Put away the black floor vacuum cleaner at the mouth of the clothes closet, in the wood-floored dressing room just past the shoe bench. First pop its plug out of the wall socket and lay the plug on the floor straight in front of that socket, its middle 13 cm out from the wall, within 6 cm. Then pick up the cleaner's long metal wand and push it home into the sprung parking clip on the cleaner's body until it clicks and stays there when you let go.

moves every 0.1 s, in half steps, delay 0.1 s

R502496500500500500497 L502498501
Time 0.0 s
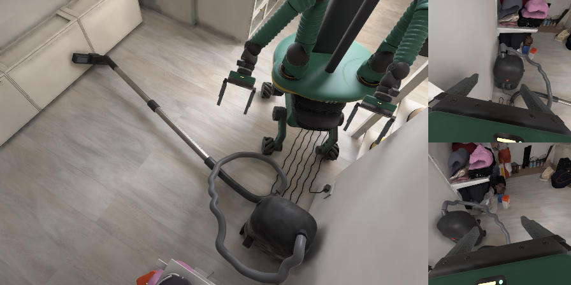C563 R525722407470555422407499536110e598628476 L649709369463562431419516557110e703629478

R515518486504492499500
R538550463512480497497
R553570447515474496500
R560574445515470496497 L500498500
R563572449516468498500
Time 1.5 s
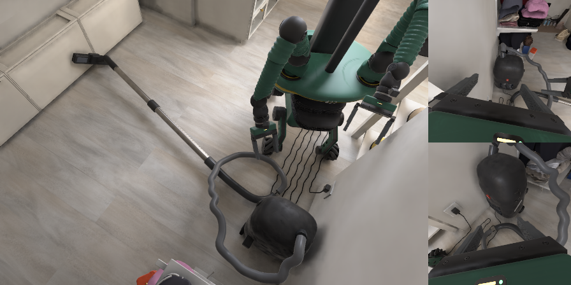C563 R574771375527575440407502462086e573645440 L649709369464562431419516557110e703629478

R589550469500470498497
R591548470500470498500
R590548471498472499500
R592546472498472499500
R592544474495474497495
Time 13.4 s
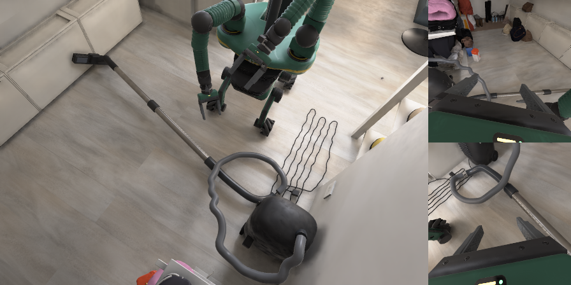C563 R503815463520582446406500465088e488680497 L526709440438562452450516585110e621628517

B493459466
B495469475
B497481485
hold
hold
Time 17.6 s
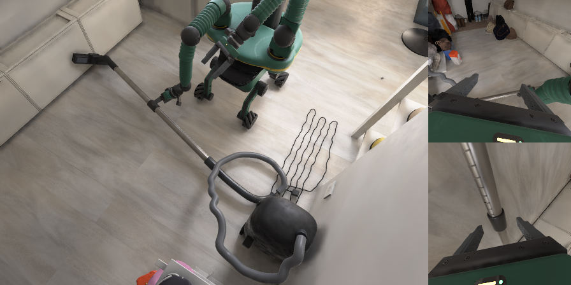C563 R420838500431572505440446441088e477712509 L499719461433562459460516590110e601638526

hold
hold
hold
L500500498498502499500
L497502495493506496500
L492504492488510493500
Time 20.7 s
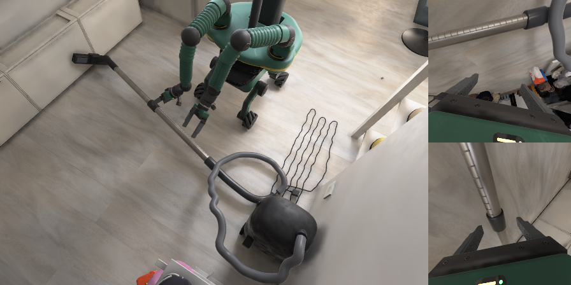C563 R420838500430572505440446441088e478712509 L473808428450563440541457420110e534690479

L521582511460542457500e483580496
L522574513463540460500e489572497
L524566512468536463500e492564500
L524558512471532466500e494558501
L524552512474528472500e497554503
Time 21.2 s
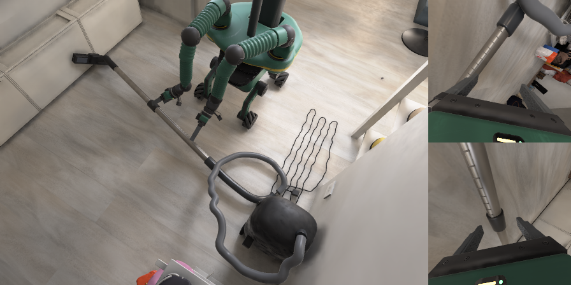C563 R420838500430572505440446441088e478712509 L479830430452561438488425435110e530710478

L519544512477524475500e499550502
L517536510480520478500e500542502
L514526507485516483500e500532502
L512518505491512488500e500522502
L507510504494508493500e500514502
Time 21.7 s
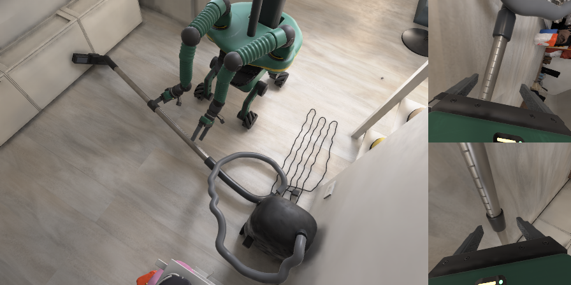C563 R420838500430572505440446441088e478712509 L484841433452560436461420455110e530722479

hold
hold
L502498500500500500500
hold
hold
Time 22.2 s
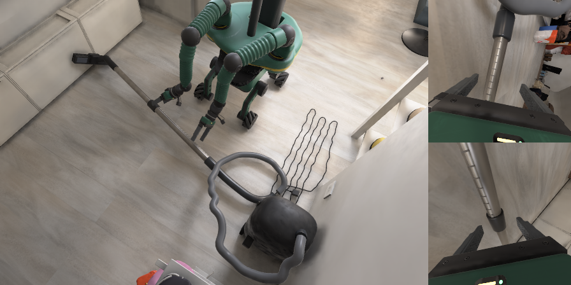C563 R420838500430572505440446441088e478712509 L484842433451560436458420457110e530724479

hold
L500496502
L500494502
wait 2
R498502500500500500497 L497502497500500500478
R482530503 L488530485503500497500
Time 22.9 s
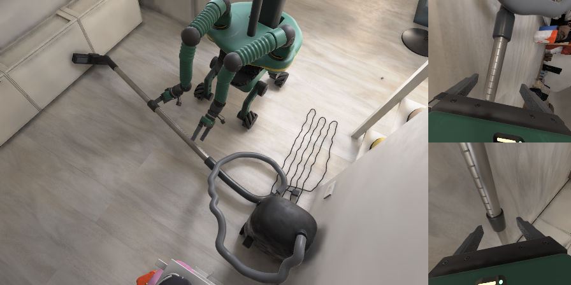C563 R420838500430572505440446441088e478712509 L484842434451560436458420457110e530723479

R466558505498502500497 L478558471505500495471
R460564504 L472564464505502495500
R461554502500500500496 L471554466503502495495
R462544504 L473544466
R462538504498498500497 L473536466500500500496
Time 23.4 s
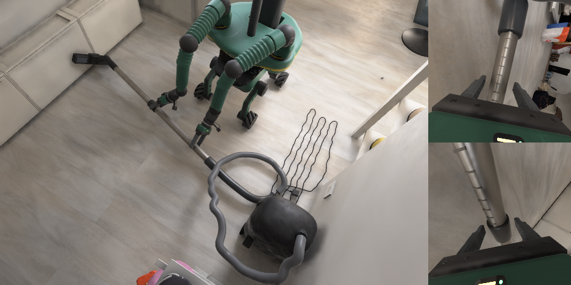C563 R411851500430572506440446442078e474727512 L479855426454564438454423455072e532737480

R462536504 L473534466
R466534503 L478528471
R478518502 L487514483
hold
R500496500
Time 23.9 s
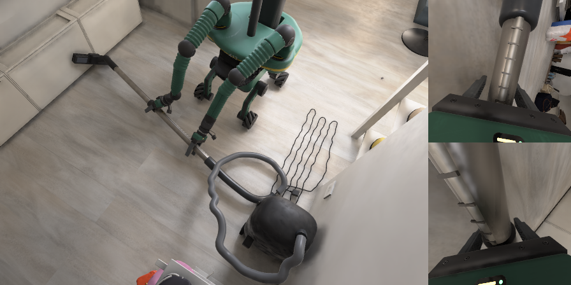C563 R402861501430572505440446441075e471739517 L473864418454564438454423455068e538754483

R500496500500500500477 L500498502500500500460
L500498502500500500460
R500496500 L500496500500500500460
L500496500500500500460
L502496500500500500460
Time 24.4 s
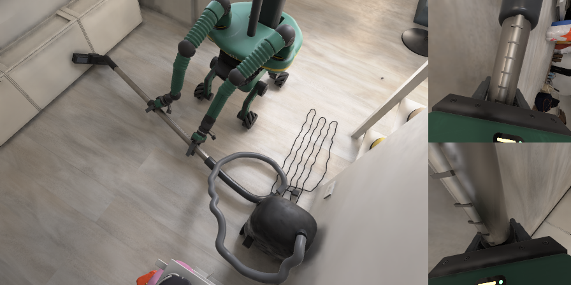C563 R402861501430571505440445441056e471739517 L472864418454564438454423455043e538754483

L502496500500500500490
L502496500500500500490
L502496500500500500490
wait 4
R505468495495500497500 L504452493496500499500
R507436488489500497500 L507404488491500498500e463390468
R506416482489502497500 L508374483488500495500e461368471
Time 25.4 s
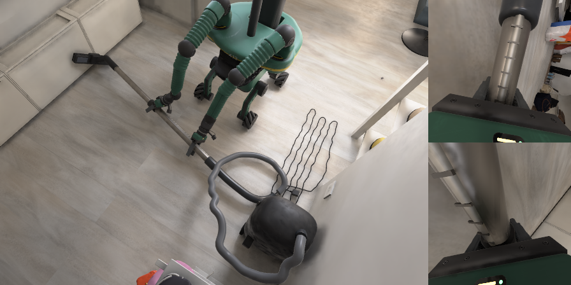C563 R403859500430571503441445441055e471737516 L473862418453562437456422456043e537751482

R507418486488502495500 L508374483490500492500
R507420486489502497500 L506378484490500492500
R505420488491502496500 L505374486490500492500
R505422486491502496500 L505380486490500492500
R505424486489502497500 L505378488490500492500
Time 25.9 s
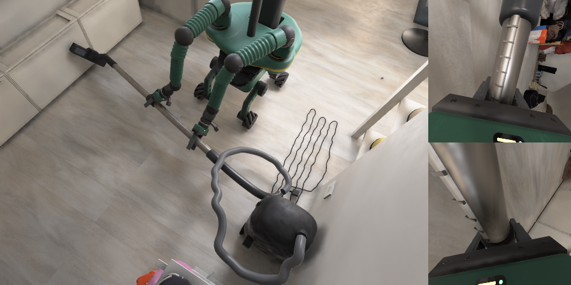C563 R404839496431572495440440447055e469714514 L475832415454556431455418463043e530721478

R507430486489502497500 L505384488490500492500
R504436484491502496500 L505392486490500492500e503424512
R503440481490502501500 L502402483490500494500
R503442479486504503500 L501406481492500494500
R501448479485504504500 L499412482492500492500
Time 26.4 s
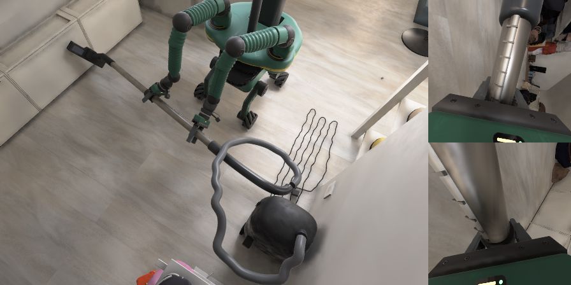C563 R405822492432573488440436452055e468698518 L477807412455550426454416471043e530699481

R500450477485504506500 L501416481494498491500
R500454475485506506500 L501422479494498491500
R501458473485506506500 L500426475494500491500
R501460473485504504500 L500430477496500491500
R499460473485504506500 L500430477496498491500
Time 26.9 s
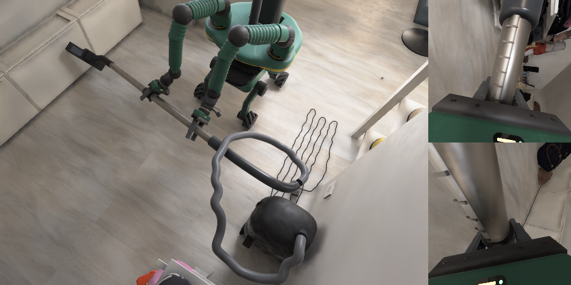C563 R405811485429568481442428462055e469690520 L477789407456546423453415477043e533688484

R499460473485506506500 L501430479496498491500e513466509
R499460473485506506500 L500430477496498491500
R500458475485506506500 L501430479496498491500
R500458475483506506500 L501430481496498491500
R500460475483506506500 L501432481496498491500
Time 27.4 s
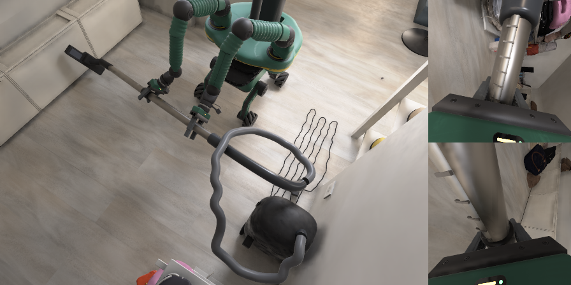C563 R405801478426563474444422472055e470686522 L476775401456542420451415482043e536680486

R498462478483506506500 L499432482496498491500
R498462478485506506500 L500432484496498491500
R498460478485506506500 L500430484496498491500
R499460480485506506500 L500432484496498491500
R499462480485506504500 L498432486496500493500e512478507
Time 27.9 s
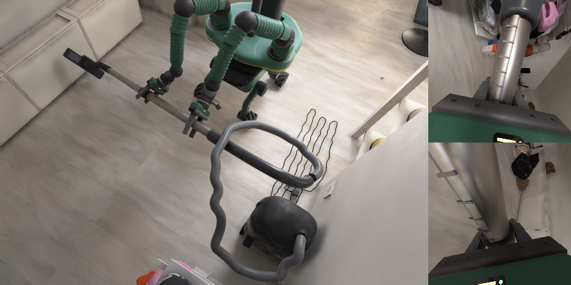C563 R404792471423555469447417484056e471683522 L476761396458539418449415486043e538673489

R499462480485506506500 L498430486494498493500e514478505
R499462480485506506500 L499430488494498493500
R499462482485506504500 L497430488494500493500
R499462482485506504500 L497430488494500493500
R497462482485506504500 L496428491494500493500e510484508
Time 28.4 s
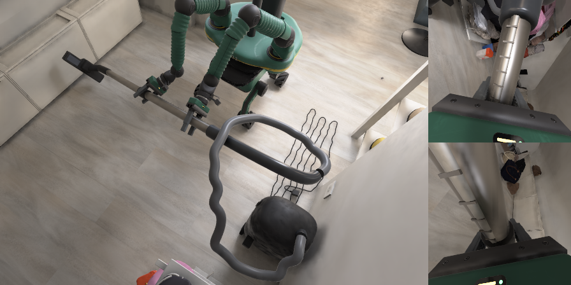C563 R404783465419548466450413496055e472680523 L475747392460536416446416490043e542668491

R497462482485506504500 L496428491494500493500
R498460484485506506500 L498428492495500495500
R498462484483506506500 L496428493495500495500e510484508
R498464484483506504500 L497428495494500493500e510486506
R498464484485508504500 L495428495494500493500e510488506
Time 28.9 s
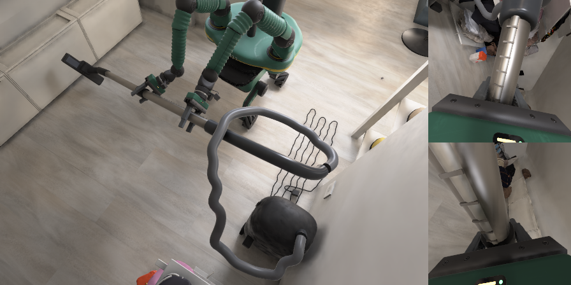C563 R403774460417541463453412508056e473678523 L474734389461532414445417495043e545664493

R498464486485508504500 L495428495492502494500e508488506
R498464486483508504500 L493428496492502494500e506490507
R497464488483508504500 L494428500492500494500e508490506
R497464488485506504500 L492426500493502496500e507490504
R499464488485506504500 L492424500493502496500e506490507
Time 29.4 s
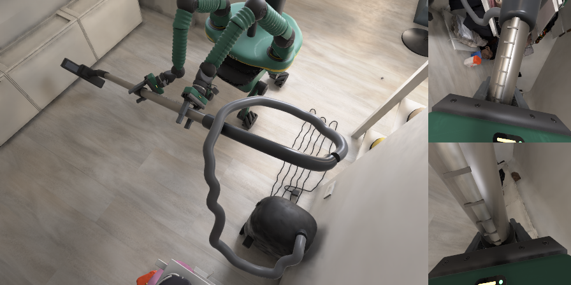C563 R402766455413533463457412521055e475678523 L473721386462528412442418498042e547661494

R498466490485506504500 L490428502493502496500
R499480494 L493444506
R500490502494504501500
hold
R501498506496504499490
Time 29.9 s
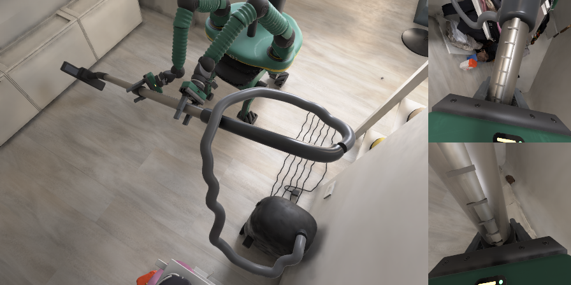C563 R401760452412528462460413528056e475677523 L472712385463526411441419501042e548659495

L496474509498502499500
hold
L498474509
hold
hold
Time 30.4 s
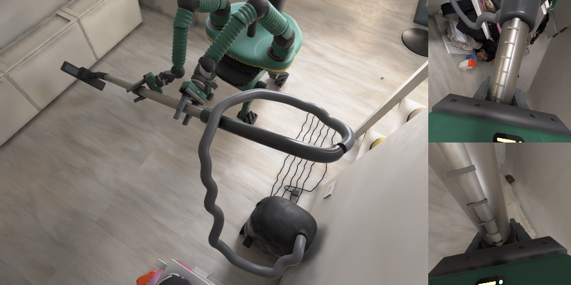C563 R401760452412529462460413528055e475677523 L472712385463525411441419502042e548659495

hold
hold
hold
hold
hold
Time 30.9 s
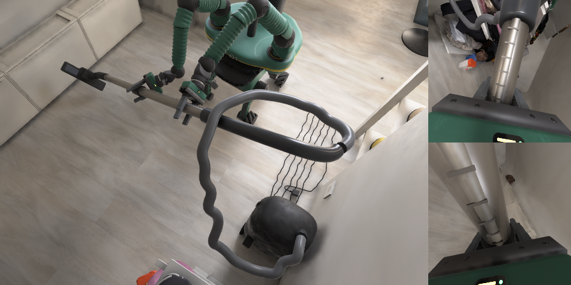C563 R401760452412529462459413528055e475677523 L472712385462525411441419502042e548659495

hold
hold
hold
hold
hold
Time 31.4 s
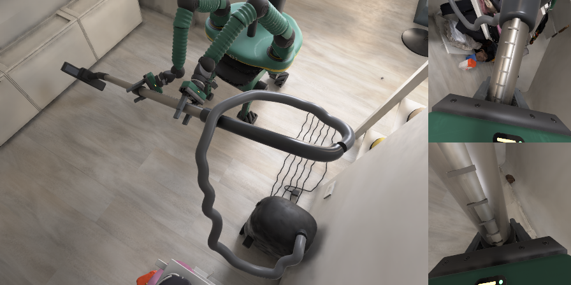C563 R401760452412529462459413528055e475677523 L472712385462525411441419502042e548659495

hold
B506502500
B517508501
R502498501 B528514503
B539519504
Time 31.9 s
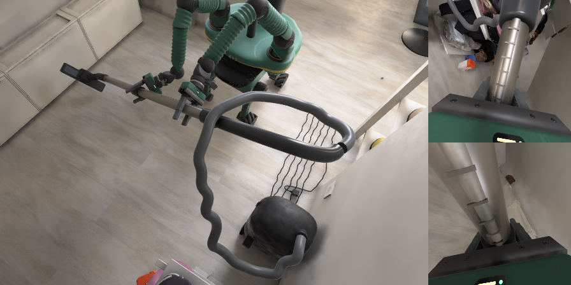C563 R400760449412529462459413528055e475677519 L471711382463525411441419503042e548659492

B547522504
B552524504
B554525505
B553525505
B549523504
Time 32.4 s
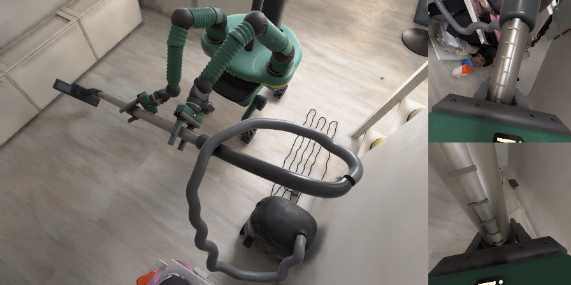C563 R397760418413529461458414528055e470677489 L469711352464524410440420502042e544659463

B542520504
B532515503
B520510502
B508504501
hold
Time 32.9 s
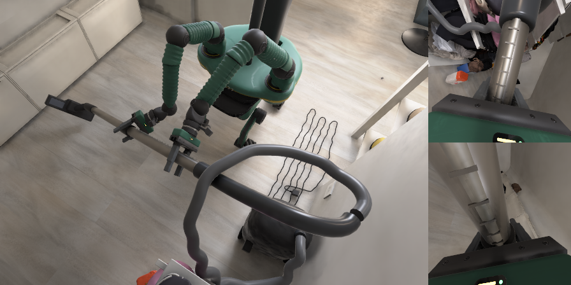C563 R395761393413529460458413527055e467677466 L467711329465525410440420501042e541659441

hold
R500494502496502501500
hold
hold
hold
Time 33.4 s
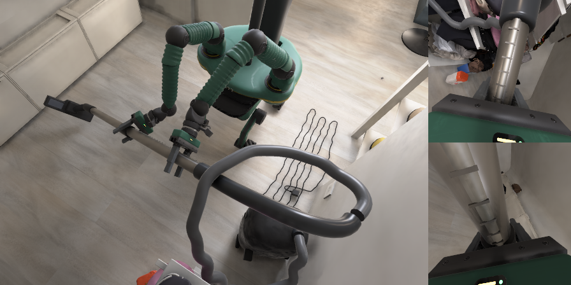C563 R395760393413529460458413527055e467677466 L468711329466525409441420500042e541659441

hold
R502492501500500500500 L503488503500500500500
R517482494499498496500 L515464502494500501500
R542462477496496491500 L532420496482504503500
R565452465494494485500 L544384493473506501500
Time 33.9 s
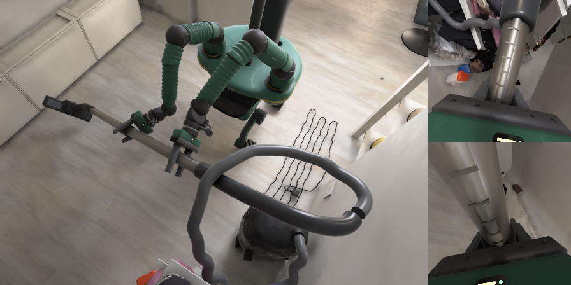C563 R396759393414529459458413526055e468676466 L469711329466524409441419500043e542658441

R571446461492492485500 L544376495471506501500
R564446461490492486500 L538380496471508501500
R562446459490492486500 L534382495471508501500
R562446459490492486500 L531382498471508501500
R560448460490492486500 L524380504471512501500
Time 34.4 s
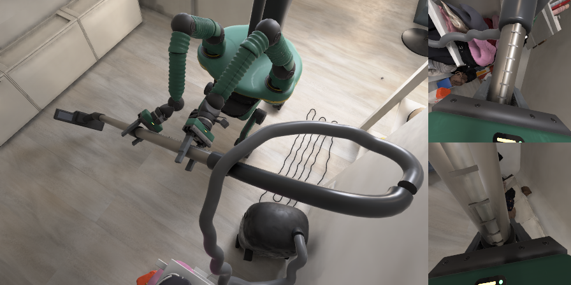C563 R412748383421539452445420525055e475665471 L480685326462502407443421521042e553650444

R558450460490492484500 L520382505471512499500
R554450459490492486500 L516384506471512499500
R552450460490494486500 L513388509471512499500
R552450462488494486500 L511390512471512499500
R554450461490494486500 L510390514471514499500
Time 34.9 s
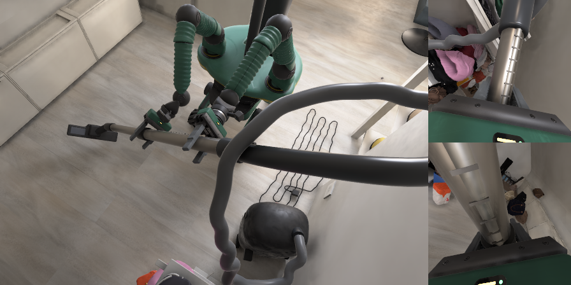C563 R426738372431547445433429522055e479659475 L487660325455481413446427543042e561646445

R556454461490494486500 L508394515471516499500
R557454463491494488500 L510398516472514497500
R557454463491494490500 L513404517476510494500
R558454462491496490500 L517408516480506493500
R561456464493498489500 L520412515481504490500
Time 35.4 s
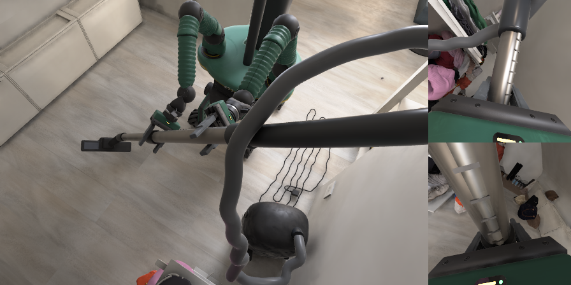C563 R439729362443553437423439518055e482657476 L493641323448466422450437560043e567644444

R565458463494496491500 L522416515483506490500
R567458462494494491500 L524418514481506490500
R569460462494494491500 L526420514482506492500
R567460462496492491500 L524422512482508492500
R567458462496490491500 L523424511482508492500
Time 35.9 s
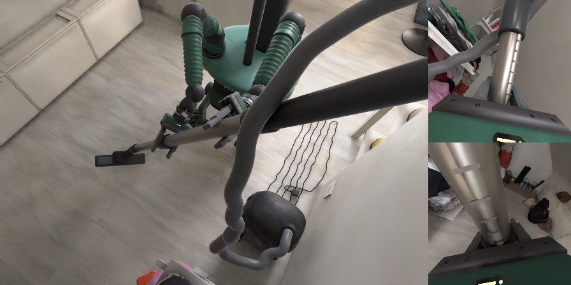C563 R455721352451555432417447516055e484658474 L502627322445462425447446566043e572643445

R565458463496490491500 L521426511483508492500
R564458461494492493500 L519428512483508492500
R564456461492492494500 L518428512482508492500
R563458463492492494500 L515430511483508490500
R561456464492492494500 L513432511483506490500
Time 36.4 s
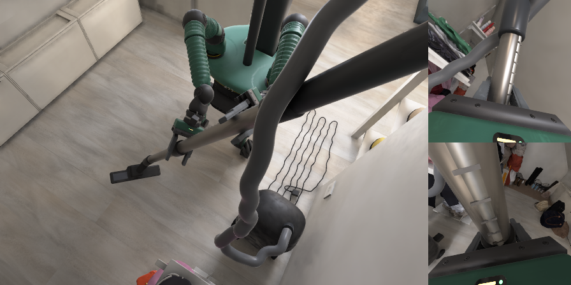C563 R470715342463558427411455510055e485662469 L510615319441459431447455572043e574643443

R560456462494492493500 L513430511483506490500
R558456460494492493500 L511434510485508489500
R557458463494492493500 L508436508485508489500
R557458463493492496500 L510438508483508492500
R546464472495494495500 L505448511486508493500
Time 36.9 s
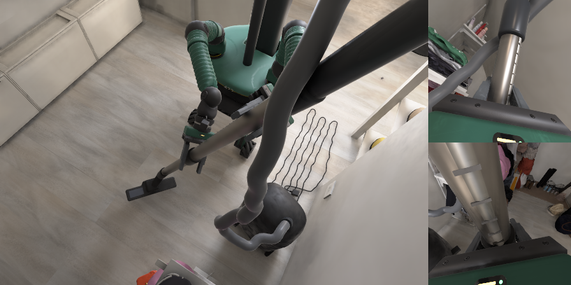C563 R484710331474558423407464504055e488669462 L516605315436458436447464576042e574645437

R526472489 L498462515490506494500
hold
hold
hold
hold
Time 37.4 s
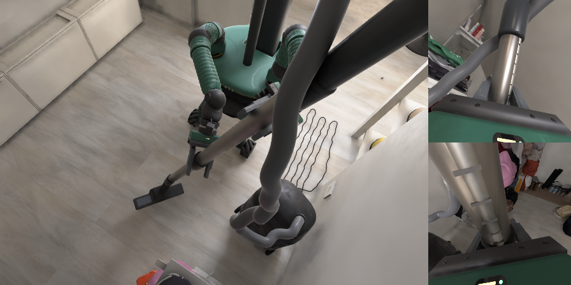C563 R490708326478558421406467502055e490672458 L518601314435457437446468578042e575646434

hold
hold
hold
hold
hold
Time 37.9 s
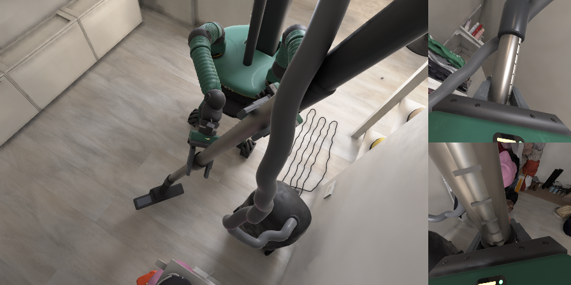C563 R490708326479558421406467502055e490672458 L518602314435458437446468578042e575646434

hold
hold
L489472523
R502476510 L488472526 B501501501
R502476514 L484472527 B502501502
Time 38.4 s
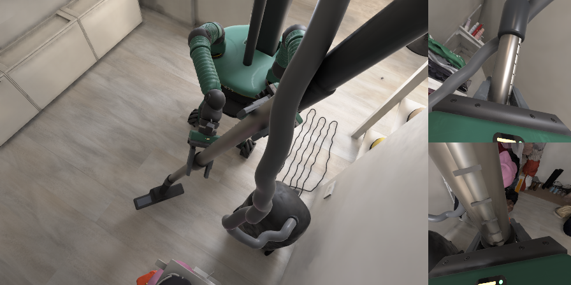C563 R490708326479558421406467501055e490672458 L518602314434457438446468578042e575646434

R498478517499502504500 L482474527494506500500 B503501503
R497478519 L481476532494508500500 B504502504
R493476522499504504500 L478474537 B506503504
R494476526 L476474537495508497500 B507503505
R491478529499504504500 L473476538495508497500 B507504507
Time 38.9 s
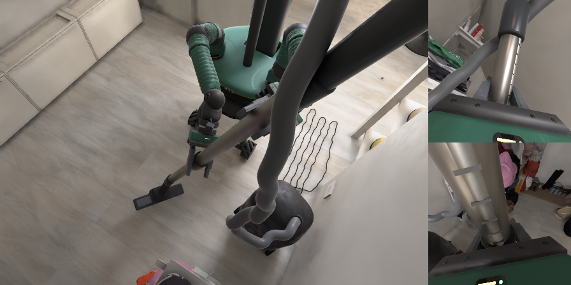C563 R490708326479557421406467501055e488669458 L518601315435457438446468578042e575645434

R490478534499506504500 L472474542495508497500 B508504508
R488476534 L473472548493508498500 B509504508
R485478537499506504500 L469474549493508498500 B510505509
R481476540499506504500 L464474553493510498500 B511506509
R484476541501506504500 L466472552495510497500 B512506510
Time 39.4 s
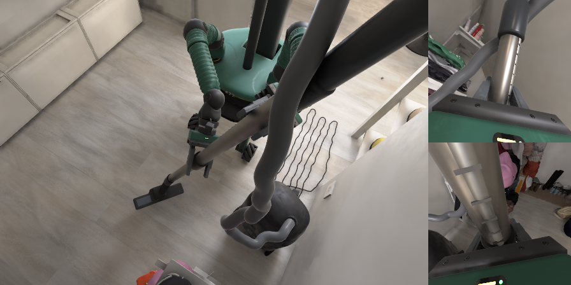C563 R490708327479557420406467501055e486662458 L518602314435457438446468578042e577643434

R480478544501506504500 L464474553495510497500 B512506511
R481478546501508504500 L463474557493510498500 B512506511
R479478547501508504500 L462474559493510498500 B513507512
R477478547501508504500 L460474560493510498500 B514507513
R478480549501508504500 L459476558495510497500 B514507513
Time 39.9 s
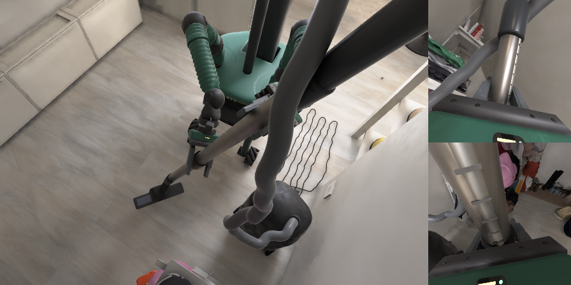C563 R490708327479557420406467501055e486654457 L518601315435457438447468578042e581641434

R476480552501508504500 L460476560495510497500 B514507513
R476478552501508504500 L458474562495510497500 B515508513
R476480550501508504500 L458476562493510498500 B515508513
R476482550501510504500 L458476560495512497500 B515507513
R476480552501510504500 L458476560495512497500 B515507513
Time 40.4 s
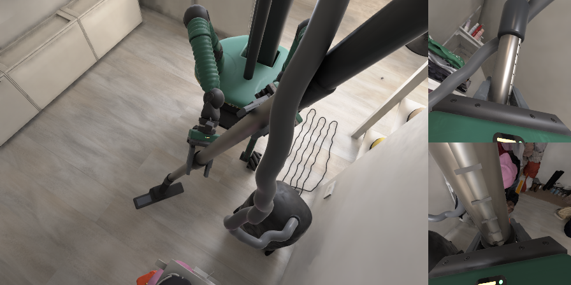C563 R490708327480557420406467500055e488647456 L518601314435457438446468578042e585640432

R476480550501508504500 L456476561495510497500 B514508513
R475482548501508504500 L458476560493510498500 B514508513
R477482547501508504500 L460476562493510498500 B514507513
R477482547501508504500 L459478558495510497500 B514507512
R477482547501510504500 L459478558495510495500 B514507512
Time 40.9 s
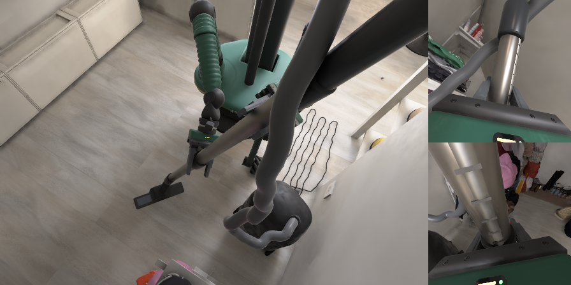C563 R490707327480557420406467500055e493642455 L518601314435456438447468578042e590639431

R478482543 L463478555495510497500 B513506512
R477482541501508504500 L464478553495510497500 B512506511
R481482540501508504500 L462476553 B511506510
R485484537501508504500 L465478550495508495500 B511506509
R484484533501508504500 L467478548493508498500 B510505509
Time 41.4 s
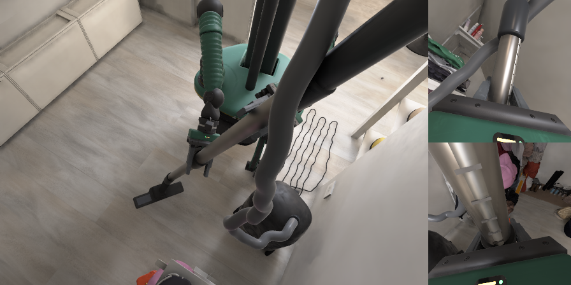C563 R490707327480557420405467501055e500639455 L518601314435457438447468578042e594638429

R483484531 L470478545493508498500 B509504509
R487482530501506504500 L472478544495508497500 B509504508
R488482526501506504500 L474476542 B508504506
R491484521501506504500 L476478535495506497500 B506503505
R493482520 L478478535495506497500 B505503505
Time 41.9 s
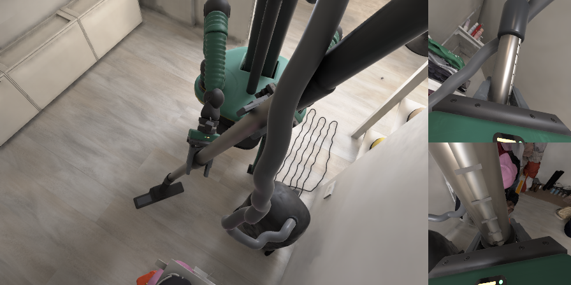C563 R490707327480557420405467501055e506638455 L517601314434457438447468578042e597638427

R494482518501506504500 L479478532 B505502504
R499482513 L482478527495506497500 B504502503
R498484509 L483478523 B502501502
R501482506 L487478522
L489476521493504498500
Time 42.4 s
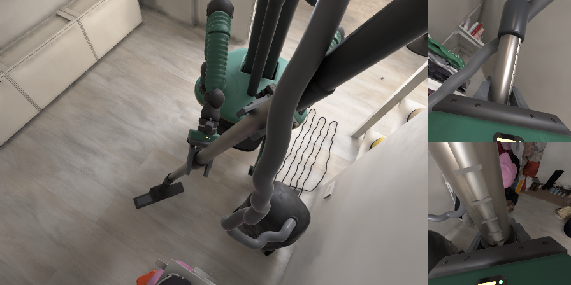C563 R490708327479557420405467501055e508638454 L517601314434457438447468579042e599638426

hold
hold
R522488474499490496500 L513476495494508500505
R545484441500482492500 L526468481487516499500
R557480423501480489500 L527466477483524496500
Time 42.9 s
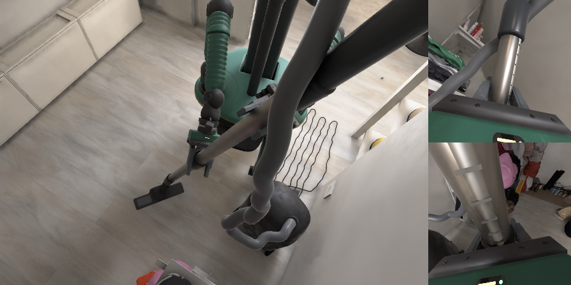C563 R491708325482557420405468498055e507638453 L519600313434457439448468579043e598638426

R561476424501482487500 L525468477484522494500
R565474425500480485500 L524470481484522494500
R561474431501480487500e432528429 L524474481484520494500
R553480456505476488500e411534444 L516480490489518497500
R533478485508472490500e395540463 L505482503494514500500
